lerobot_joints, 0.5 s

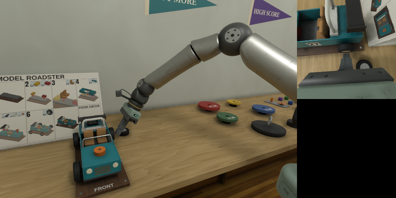R joints 38 52 16 79 26 36 -78, 693 -229 889, 47 27 -84, 49 -87 0, 0. Torso joints 516. Base. Camera 504 402 1250, 10 -95 -31, -99 -11 3
{"j1.pos": 37.9, "j2.pos": 51.9, "j3.pos": 16.4, "j4.pos": 78.8, "j5.pos": 26.2, "j6.pos": 35.7, "j7.pos": -78.4, "grip.pos": 0, "t1.pos": 515.7, "forward.pos": 0.0, "left.pos": 0.0, "turn_left.pos": 0.0}

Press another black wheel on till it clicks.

{"j1.pos": 36.4, "j2.pos": 52.8, "j3.pos": 15.9, "j4.pos": 76.9, "j5.pos": 25.8, "j6.pos": 36.2, "j7.pos": -76.9, "grip.pos": 0, "t1.pos": 515.7, "forward.pos": 0.0, "left.pos": 0.0, "turn_left.pos": 0.0}
